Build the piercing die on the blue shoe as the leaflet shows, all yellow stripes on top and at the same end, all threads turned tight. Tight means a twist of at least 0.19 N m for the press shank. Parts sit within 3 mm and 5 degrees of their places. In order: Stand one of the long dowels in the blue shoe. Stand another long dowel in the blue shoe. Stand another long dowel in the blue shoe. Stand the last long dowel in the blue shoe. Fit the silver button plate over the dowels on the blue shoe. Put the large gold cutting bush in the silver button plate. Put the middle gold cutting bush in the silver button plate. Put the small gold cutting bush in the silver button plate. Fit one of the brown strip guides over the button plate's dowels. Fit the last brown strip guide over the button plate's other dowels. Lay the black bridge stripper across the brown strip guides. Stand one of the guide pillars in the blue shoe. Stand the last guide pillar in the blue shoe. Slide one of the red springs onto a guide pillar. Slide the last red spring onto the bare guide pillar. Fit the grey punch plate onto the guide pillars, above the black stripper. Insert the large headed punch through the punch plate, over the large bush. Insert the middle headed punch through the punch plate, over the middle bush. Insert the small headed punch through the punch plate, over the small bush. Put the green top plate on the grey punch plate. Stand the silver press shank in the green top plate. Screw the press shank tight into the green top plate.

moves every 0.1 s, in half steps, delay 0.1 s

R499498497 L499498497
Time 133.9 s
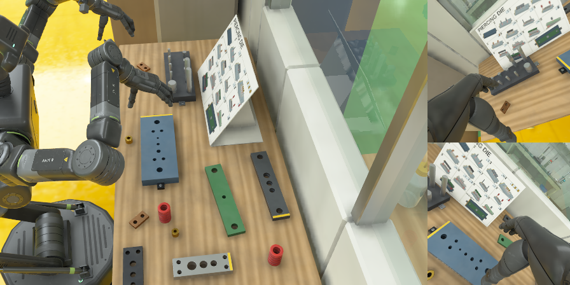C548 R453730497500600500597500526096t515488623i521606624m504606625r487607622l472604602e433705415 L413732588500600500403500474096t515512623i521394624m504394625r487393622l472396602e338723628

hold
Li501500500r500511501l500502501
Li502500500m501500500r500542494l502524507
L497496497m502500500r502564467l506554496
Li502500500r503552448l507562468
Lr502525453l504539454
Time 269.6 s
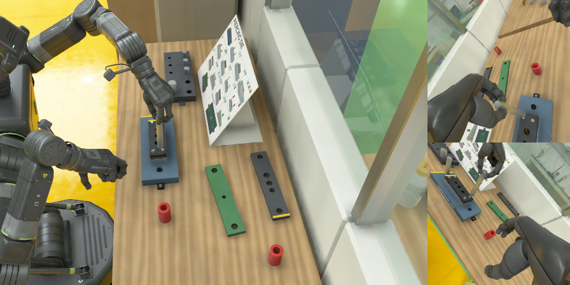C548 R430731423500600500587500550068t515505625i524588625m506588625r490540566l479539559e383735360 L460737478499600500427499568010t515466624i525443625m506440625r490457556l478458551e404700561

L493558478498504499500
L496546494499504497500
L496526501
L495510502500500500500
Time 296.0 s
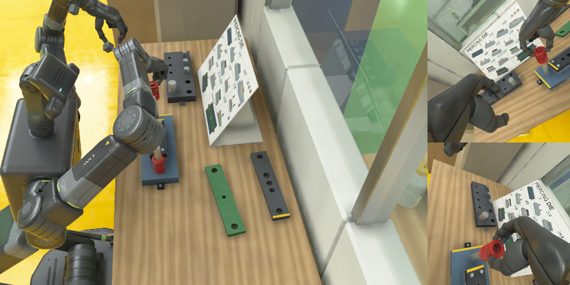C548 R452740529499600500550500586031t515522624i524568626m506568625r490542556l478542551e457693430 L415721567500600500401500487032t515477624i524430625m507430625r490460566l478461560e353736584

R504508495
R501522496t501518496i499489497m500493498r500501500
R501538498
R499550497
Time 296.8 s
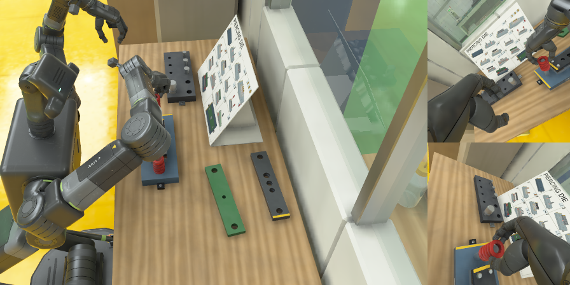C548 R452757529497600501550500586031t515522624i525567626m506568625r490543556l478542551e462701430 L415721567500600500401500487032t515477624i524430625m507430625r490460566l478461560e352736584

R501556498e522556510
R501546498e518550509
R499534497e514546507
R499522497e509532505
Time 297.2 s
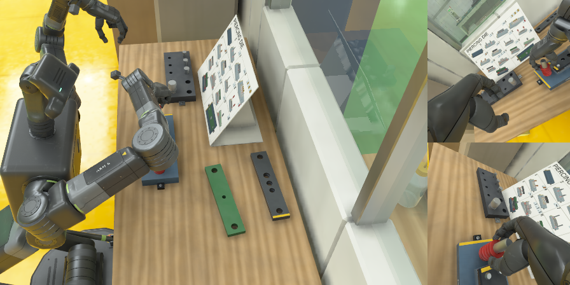C548 R453768529497600501551500586031t515522624i525567626m506568625r490543556l478542551e466711431 L415721567500600500401500487032t515477624i524430625m507430625r490460566l478461560e353736584

R499510497
hold
hold
hold
R501498498502498501500t502514497i498492498m500494498
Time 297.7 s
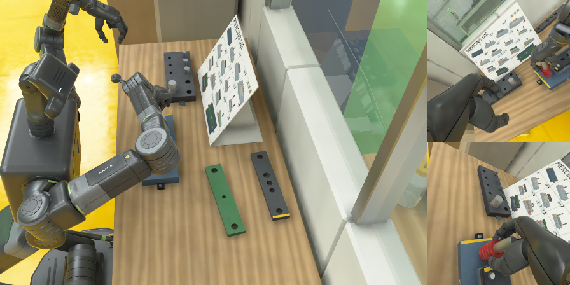C548 R452770529497600501551500586031t515522624i525567626m506568625r490543556l478542551e467713431 L415721567500600500401500487032t515477624i524430625m507430625r490460566l478461560e352736584

R501496498502496501500t501505499i499497499m500498499
R501496498500498500500t500499500i500501500m500501500
R501490498500502500500t500499500i500501500
R501472498t500498500i500502500m500502500
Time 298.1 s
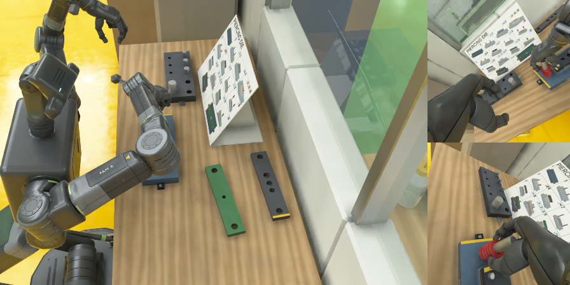C548 R452769529497600502549500587034t515520624i525569626m506569625r490543556l478542551e467713431 L415721567500600500401500487032t515477624i524430625m507430625r490460566l478461560e352736584

R501450496500502500500t500498500i500502500m500503500
R501420496t500495500i500507500m500506500r500499501l500499501
R501402490t500493500i500510500m500509500r500500503l500500503e480442491
R508408454500504500500t500496500m500507500r500498506l501498505e485426459
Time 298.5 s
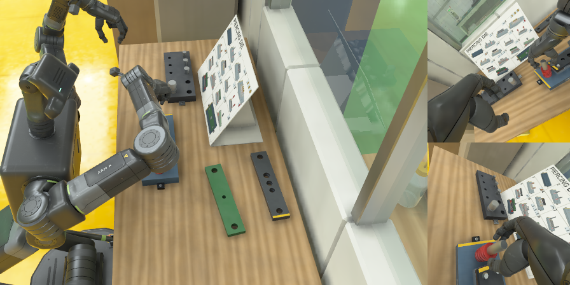C548 R453758529497600502550500586042t515517624i525574626m506574625r490542557l478541552e465706430 L415721567500600500401500487032t515477624i524430625m507430625r490460566l478461560e352736584

R514428412500510500500i499504499r500499503l500499503e500436423
R522456378500514500500r500497504l501498504e515460393
R525476364500514500500r500498503l500499504e518480383
R525486363498514499500l501499503e512486377
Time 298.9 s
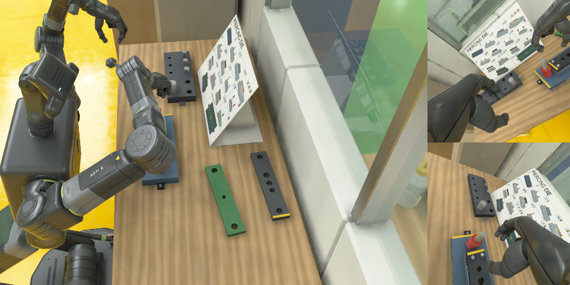C548 R456745511498600502556499583051t515514624i524579625m506579626r490540562l478539557e467697409 L415721567500600500401500487032t515477624i524430625m507430625r490460566l478461560e353736584

R523488362497512501500r500500502e505496377
R523492362497512501500l500500501e504514374
R524492360498514499500r500501502l500500501
R525492363498514499500
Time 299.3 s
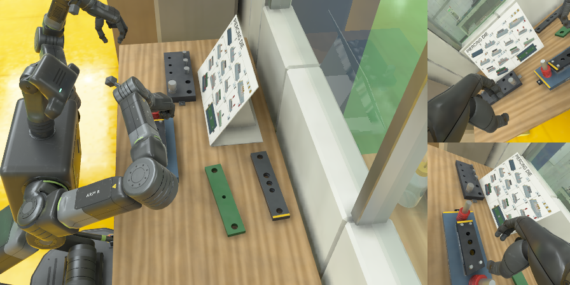C548 R460743483498600502564499577051t515514624i524580625m506579626r490540565l479539559e467698383 L415721567500600500401500487032t515477624i524430625m507430625r490460566l478461560e352736584

R525490363497514501500
R525492363497514501500
R524490360497514501500e447532375
R523490362498514499500e435536377
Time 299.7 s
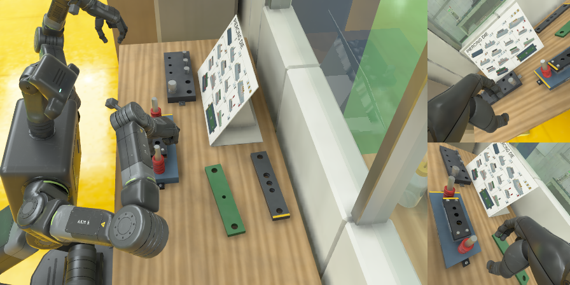C548 R465741455499600502571499570051t515514624i524580625m506579626r490540566l478539560e459704356 L415721567500600500401500487032t515477624i524430625m507430625r490460566l478461560e352737584

R525490363498514499500e424540384
R525492363498514499500
R525492363497514501500
R524492366497512501500
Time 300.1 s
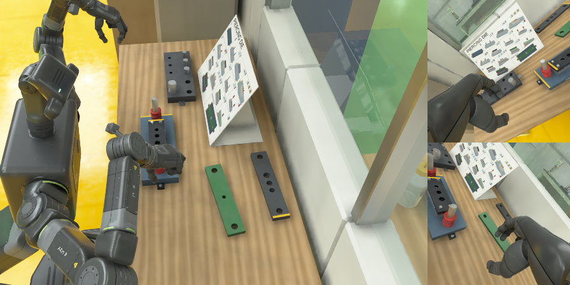C548 R470739428500600502578499563051t515514624i524580625m506579626r490540566l478539560e443714333 L415721567500600500401500487032t515477624i524430625m507430625r490460566l478461560e352736584

R525492371497512501500
R522492389498512499500
R518494413498510499500
R514496437498506499500
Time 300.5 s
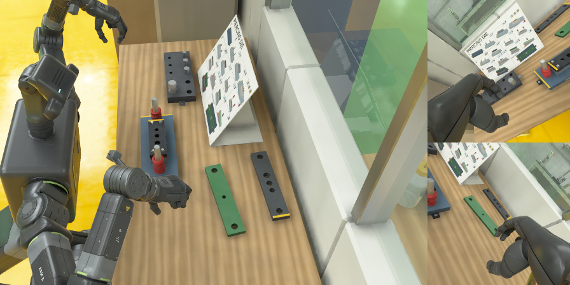C548 R474737403500600501583499556051t515514624i524580625m506579626r490540566l478539560e428724322 L415721567500600500401500487032t515477624i524430625m507430625r490460566l478461560e352736584

R510496455497504501500
R506498477
hold
R503500499
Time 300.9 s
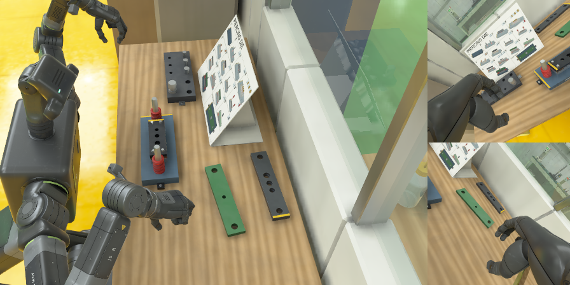C548 R476737395499600501584500554051t515514624i524580625m506579626r490540566l478539560e425726320 L415721567500600500401500487032t515477624i524430625m507430625r490460566l478461560e352736584

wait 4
R501500503
hold
hold
hold
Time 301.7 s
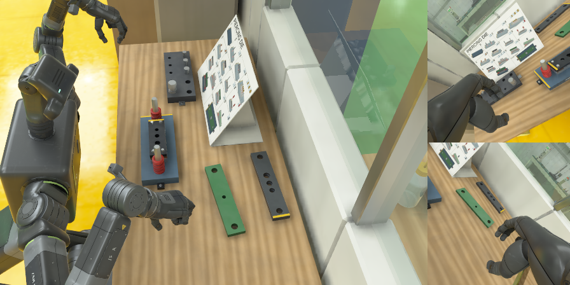C548 R476737396499600500584500554051t515514624i524580625m506579626r490540566l478539560e425726321 L415721567500600500401500487032t515477624i524430625m507430625r490460566l478461560e352736584

B499499500
B495491500
B488478499
B482466498
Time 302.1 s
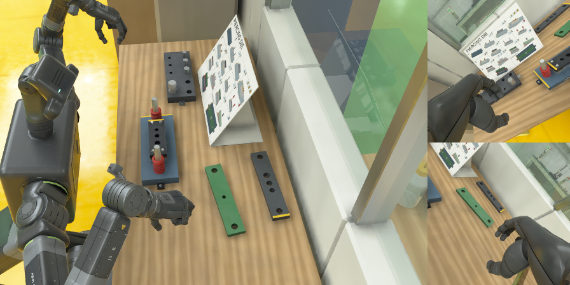C548 R475737393499600499584501554051t515514624i524580625m506579626r490540566l478539560e423726316 L414722564500600499401500487032t515477624i524430625m507430625r490460566l478461560e350736580

R497500484 B478460498
B480462499
B485471499
B493487500
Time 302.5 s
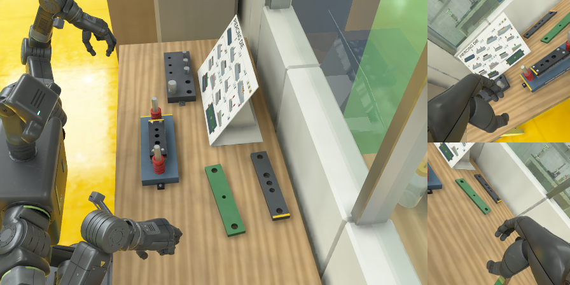C548 R467737373500600501584500554051t515514624i524580625m506579626r490540566l478539560e417726300 L407720544501600501401501488032t515477624i524430625m507430625r490460566l478461560e345736563

hold
hold
hold
hold
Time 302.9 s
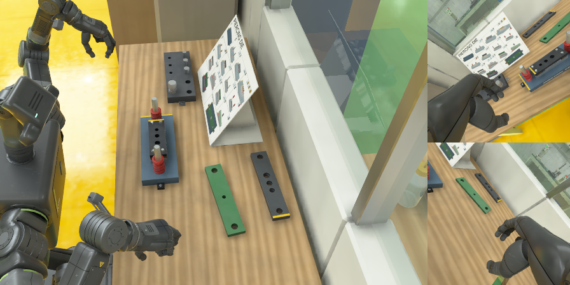C548 R468737375499600500584501554051t515514624i524580625m506579626r490540566l478539560e417726300 L408722547500600500401500488032t515477624i524430625m507430625r490460566l478461560e344736563

hold
hold
hold
hold
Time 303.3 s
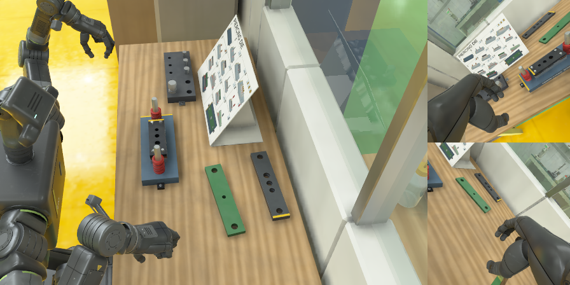C548 R468737374499600500584500554051t515514624i524580625m506579626r490540566l478539560e416726299 L407721545500600500401500488032t515477624i524430625m507430625r490460566l478461560e344736563

hold
Rt500498500i499504501m500495498
Rt500490501i497512502m499479487
Rt500480500i494519500m499467468
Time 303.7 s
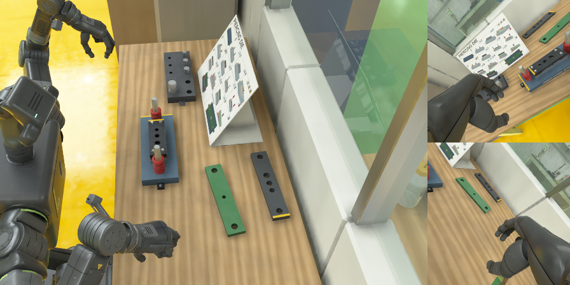C548 R468737374499600500584500554052t515511625i523585626m506572622r490540566l478539560e416726299 L407721546500600500401500488032t515477624i524430625m507430625r490460566l478461560e344736563

Rt500477499i494520498m500472458
Rt500483498i494514497m501485467
Ri497507498m501497481
Rm501499491
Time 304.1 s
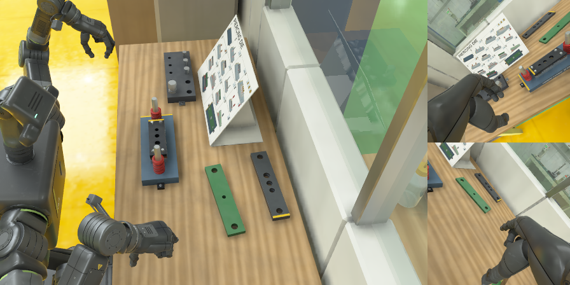C548 R468737374499600500584500554071t515488623i515605624m506544579r490540566l478539560e416726299 L407721546500600500401500488032t515477624i524430625m507430625r490460566l478461560e344736563

Rm500500495
R506502502t500502501i500498501 L505500498t500503500i500497500m500497500
R524510515505502504500t501508502i500492502 L526508486t500508500i500492500m500492500
R549520530509506505500t501510501i500489501 L553518470t500514500i500487500m500486500
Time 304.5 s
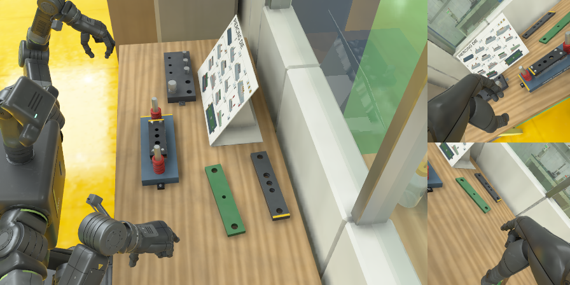C548 R469737375499600501585500553069t515490624i515603625m506544574r490540566l478539560e418725300 L409722545500600500401500488037t515479624i524427625m507427625r490460566l478461560e345736563

R579532547514508509500t500505501i500496501 L584530453500498500500t500517500i500483500m500483500
R599540561519510511500t500506502i500494501m500500499r500500499l500500499 L605538442t500516500i500484500m500484500
R608546568521512512500t500501500i500498500m501500500r499500500l501500500 L614542436500498500500
R609548570522514510500m500499500r499500500e571500544 L617542433
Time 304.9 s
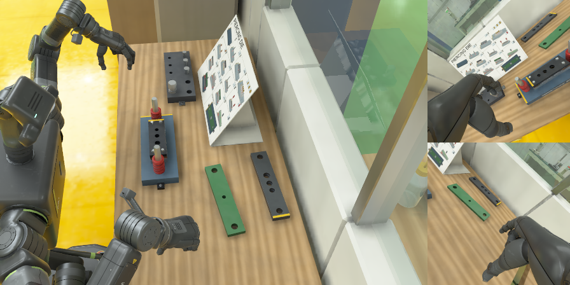C548 R487745387491599513588501548055t515498626i515593626m506544574r490540566l479539559e431725307 L428729534500600500401500486075t515498624i524408626m507408626r490460566l478461560e359733567

R609548570523514508500m500500501r500500501e568504547 L615542433
R609546570525514509500t500501499e570512554 L615542433501498498500
R609548570525514509500t500502500i500497500e569520558 L613542432
R609548570525514507500t500510501i500490500m500500498r500500498l500501498e570524567 L615542433499498497500
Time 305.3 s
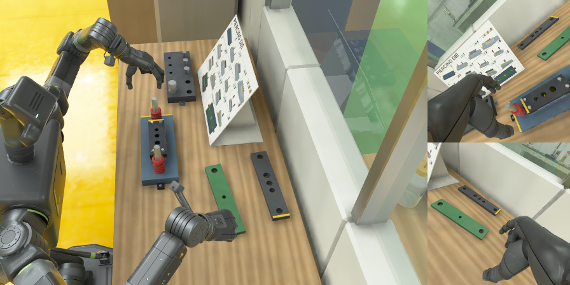C548 R509755402486594530592501539055t516498624i515593626m506544575r490540566l479539560e445727318 L452738520500600501401500486078t515500624i524407625m507406626r490460566l478461560e386733567

R609548570523514506500t500502500i500499500m500500499r500500499l500501500e566528572 L615544433498498499500
R607544570523514506500t499500500i499503500r499500500l500500501e562532577 L613542434501496498500
R605544569523514506500m500500501r500500501l500500501e557536584 L611542433
R604546566524514504500i500503500e555542591 L610540435501498498500
